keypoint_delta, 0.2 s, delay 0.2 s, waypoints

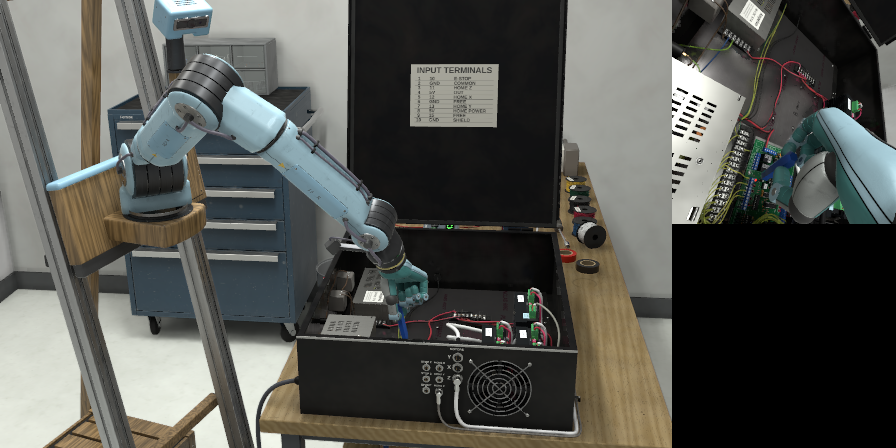R 105 751 1535, 9 97 -21, 42 15 89, 3, tips 17 33 106, 18 58 107, 6 44 67, -10 42 60, -22 41 55. Camera 1633, -1 34 94, 100 3 0

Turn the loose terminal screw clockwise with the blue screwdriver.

R501502499504501506500499498t500501500i501496498m500501499r500500499l501500500
